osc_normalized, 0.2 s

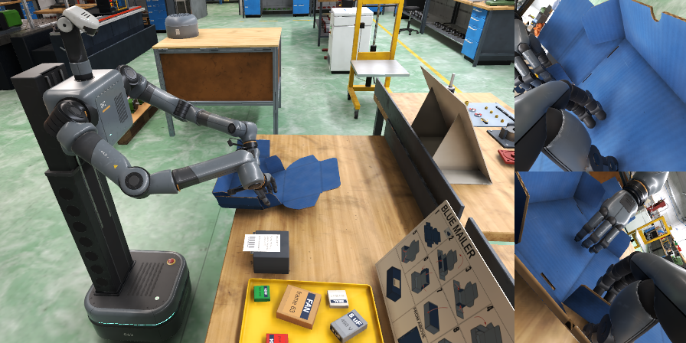R 695 -117 71, 34 12 -93, -5 99 11, 36, tips 17 20 124, 26 73 124, 6 73 125, -15 74 121. L 625 72 20, 19 -2 -98, -9 100 -4, 50, tips 15 -16 123, 27 -83 125, 6 -82 124, -16 -84 121. Base. Camera 763 -1159 843, -8 84 -53, 100 8 -4

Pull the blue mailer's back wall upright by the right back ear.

[0.000, 0.000, 0.000, 0.000, 0.000, 0.000, 0.40, 0.000, 0.021, 0.000, -0.003, -0.022, 0.000, 0.000, -0.024, 0.000, 0.002, -0.023, 0.000, 0.000, 0.000, 0.000, 0.000, 0.000, 0.000, -0.12, 0.000, 0.000, 0.000, 0.000, 0.000, 0.000, 0.000, 0.000, 0.000, 0.000, 0.000, 0.000, 0.000, 0.000, 0.000]
